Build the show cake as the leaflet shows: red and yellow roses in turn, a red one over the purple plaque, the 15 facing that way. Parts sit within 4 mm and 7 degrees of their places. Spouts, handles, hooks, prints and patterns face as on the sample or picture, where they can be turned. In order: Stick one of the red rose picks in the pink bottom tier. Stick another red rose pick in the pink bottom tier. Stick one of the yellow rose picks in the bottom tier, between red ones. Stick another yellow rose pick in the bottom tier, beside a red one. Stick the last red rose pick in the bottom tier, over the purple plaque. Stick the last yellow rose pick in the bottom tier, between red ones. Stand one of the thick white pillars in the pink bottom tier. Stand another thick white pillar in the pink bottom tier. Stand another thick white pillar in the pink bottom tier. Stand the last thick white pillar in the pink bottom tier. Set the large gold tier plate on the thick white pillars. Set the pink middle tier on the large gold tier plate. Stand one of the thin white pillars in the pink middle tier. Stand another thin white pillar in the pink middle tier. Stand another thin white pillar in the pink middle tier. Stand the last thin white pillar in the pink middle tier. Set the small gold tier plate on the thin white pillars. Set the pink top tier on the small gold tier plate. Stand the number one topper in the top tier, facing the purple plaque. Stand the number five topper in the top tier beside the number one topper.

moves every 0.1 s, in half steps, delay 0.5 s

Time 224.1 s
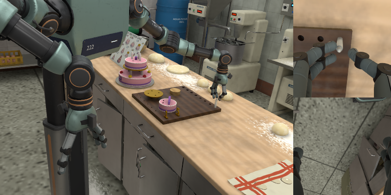C524 R464619408500600500554500584126t500425646i512574647m488574647e402511400 L613664618500600500547500412018t500518645i512483647m488483647e535586614

hold
Lt500496500i500505500m500505500
L496498500t500495500m500506500
Lt500495500i500506500m500506500
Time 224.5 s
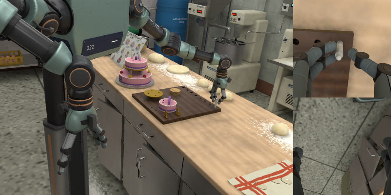C524 R464619408500600500554500584126t500425646i512574647m488574647e402511400 L613669618500600500547500412018t500518645i512483647m488483647e536588611

Lt500495500i500506500m500506500
Lt500495500i500506500m500506500
L498494502t500495500i500506500m500506500
L498486502t500498499i500502499m500503499
L498474502t500494497i500505497m500505497
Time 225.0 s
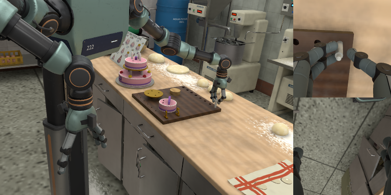C524 R464619408500600500554500584126t500425646i512574647m488574647e402511400 L613669618500600500547500412012t500515645i512486647m488486647e537588610

L496458502t500490495i500507496m500508496
L496446500500502500500t500489495i500508496m500508496
L498428502t500489495i500508497m500508496
L498414504502504502500i500508497m500509496
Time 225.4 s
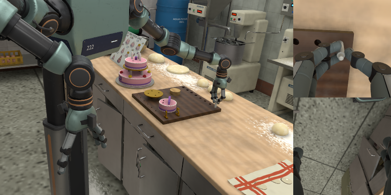C524 R464619408500600500554500584126t500425646i512574647m488574647e402511400 L613669618500600500547500412004t500512646i512491648m488491648e536588611

L500404506
L502404506502504502500
L503402508502504502500
L505400508502504502500
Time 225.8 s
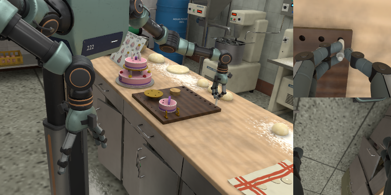C524 R464619408500600500554500584126t500425646i512574647m488574647e402511400 L613661618500600501547500412001t500510645i512493646m488492647e535585616

L505404510
L505414512502502500500
L507432513502504500500
L507452515
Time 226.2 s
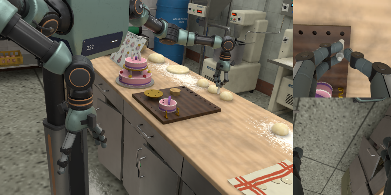C524 R464619408500600500554500584126t500425646i512574647m488574647e402511400 L614639620499600502544502410000t500510645i512493646m488492647e535574625

L503474508
hold
hold
L496498500502500500500
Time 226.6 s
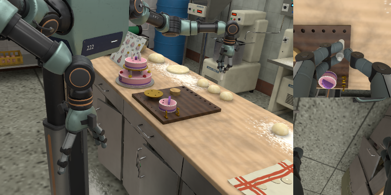C524 R464619408500600500554500584126t500425646i512574647m488574647e402511400 L615621622499600504542504409000t500510645i512493646m488492647e537568626

hold
hold
L496498502
B500499505
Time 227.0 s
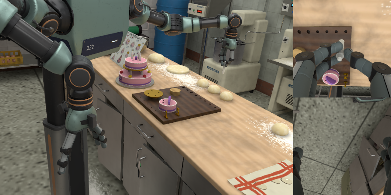C524 R464619408500600500554500584126t500425646i512574647m488574647e402511400 L617614623498600504541504409000t500510645i512493646m488492647e539566625

B500498515
B501496526
B501495536
B501493546
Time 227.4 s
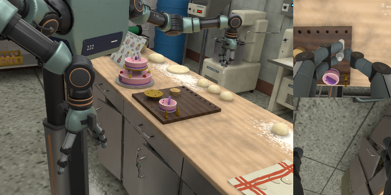C524 R464619408500600500554500584126t500425646i512574647m488574647e402511400 L617614623498600505541505409000t500510645i512493646m488492647e539566625

B501492555
B502491561
B502491567
B502490572
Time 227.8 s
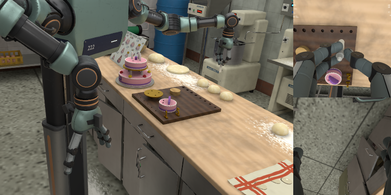C524 R469619408500600500550500586126t500425646i512574647m488574647e407511398 L612615630498600505545505411000t500510645i512493646m488492647e534566628

B502489576
B503489577
B503489577
B502489578
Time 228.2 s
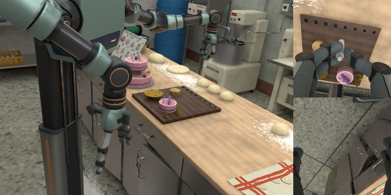C524 R487619412500600500536500593126t500425646i512574647m488574647e428511391 L593615654497600504559505419000t500510645i512493646m488492647e516566640

B502490576
B502491570
B502491565
B502492557
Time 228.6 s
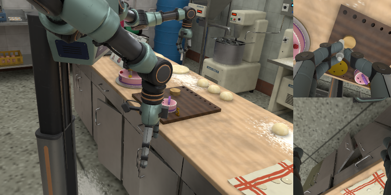C524 R512619422500600500514500599126t500425646i512574647m488574647e459511389 L560615682496600503576505435000t500510645i512493646m488492647e488566651

B502493550
B501494540
B500495531
B500497521
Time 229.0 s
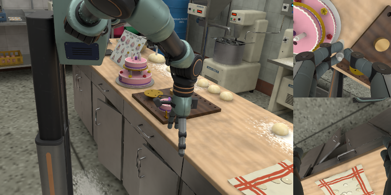C524 R533619437500600500491500600126t500425646i512574647m488574647e489511393 L520614702496600503588505454000t500510645i512493646m488492647e458566655

B500499510
hold
hold
hold
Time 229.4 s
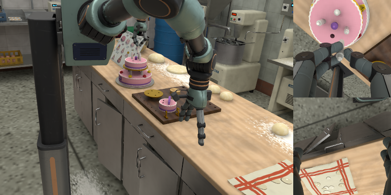C524 R546619451500600500475500597126t500425646i512574647m488574647e509511400 L492615710495600502595505468000t500510645i512493646m488492647e438566654

hold
hold
L499510496
L502526496
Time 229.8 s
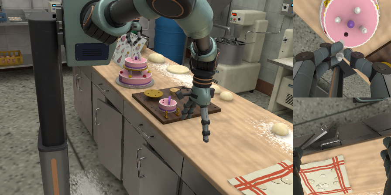C524 R548619454500600500471500596126t500425646i512574647m488574647e514511402 L484614711495600502596505472000t500510645i512493646m488492647e432566653

L505542496499500498500
L508550497
L505542496
L502530496500500497500
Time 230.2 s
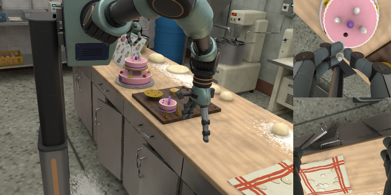C524 R548619454500600500471500596126t500425646i512574647m488574647e514511402 L485615711495600502596505472000t500510645i512493646m488492647e432566653

L499514498
hold
hold
L498498497
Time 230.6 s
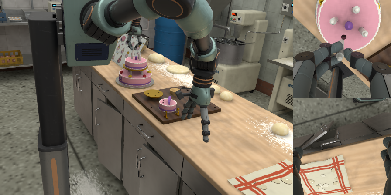C524 R548619454500600500471500596126t500425646i512574647m488574647e514511402 L486623711496600501596504472000t500510645i512493646m488492647e435571651

hold
L498506497
L498514497500500503500
L498516497
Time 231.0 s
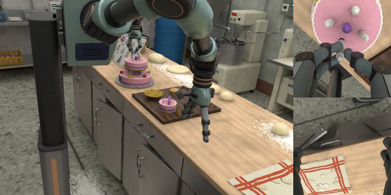C524 R548619454500600500471500596126t500425646i512574647m488574647e514511402 L487628711497600501596503472000t500510645i512493646m488492647e435572651

L498512497500500500500
L496508498
hold
hold
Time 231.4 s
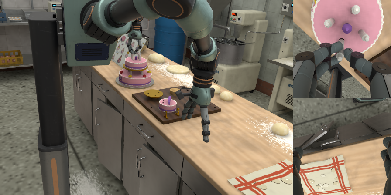C524 R548619454500600500471500596126t500425646i512574647m488574647e514511402 L486629710496600501596504472000t500510645i512493646m488492647e435573651

hold
L499506498
L499512498
L499516498
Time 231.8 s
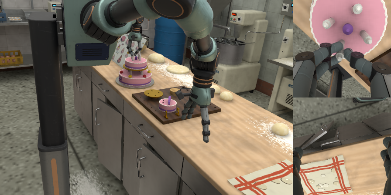C524 R548619454500600500471500596126t500425646i512574647m488574647e514511402 L486632710496600501596504472000t500510645i512493646m488492647e436574650

L499516498
L498518497
L496516498
L497510500
hold
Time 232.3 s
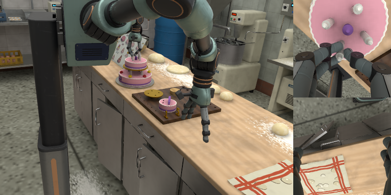C524 R548619454500600500471500596126t500425646i512574647m488574647e514511402 L486633710496600501596504472000t500510645i512493646m488492647e437575650

hold
hold
Lt500492497i500506498m500507497
Lt500499499i500499499m500500499
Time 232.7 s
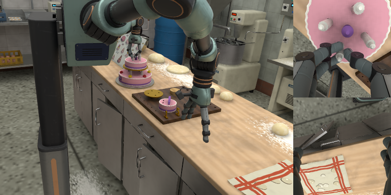C524 R548619454500600500471500596126t500425646i512574647m488574647e514511402 L486636710496600501596504472000t500509645i512493646m488493646e437576649

Lt500506500i500492500m500493500
Lt500508501i500490500m500491500
L496506498t500508501i500490501m500491500
Li500493501m500494501
Lt500502501i500498501m500498501
hold
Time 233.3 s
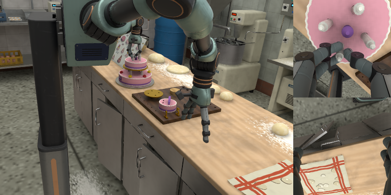C524 R548619454500600500471500596126t500425646i512574647m488574647e514511402 L487636710496600501596504472003t500511644i512492645m488491646e438576649

L498498497i500501500m500501500
L499502498t500499500
L499506498
L499508498
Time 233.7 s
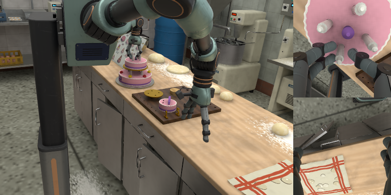C524 R548619454500600500471500596126t500425646i512574647m488574647e514511402 L486637710496600501596504472019t500518645i512482646m488483646e437577649

hold
L498500497
hold
hold
